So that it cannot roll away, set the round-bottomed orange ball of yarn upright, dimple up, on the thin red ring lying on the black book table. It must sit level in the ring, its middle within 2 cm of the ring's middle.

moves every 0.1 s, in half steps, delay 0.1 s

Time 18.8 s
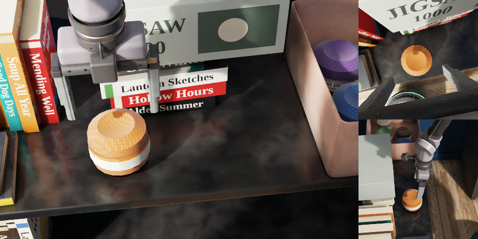C545 R471654406499599513599500511110e460517361

hold
hold
hold
hold
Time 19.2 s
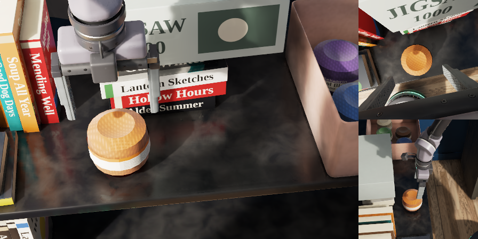C545 R471654406499599512599500511110e460517361

hold
hold
hold
hold
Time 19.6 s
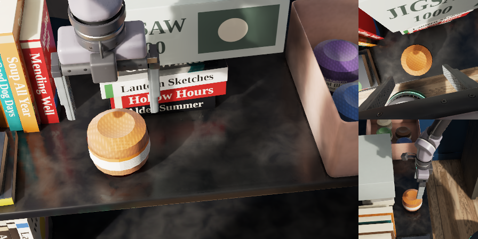C545 R471654406499599512599500511110e460517361

done
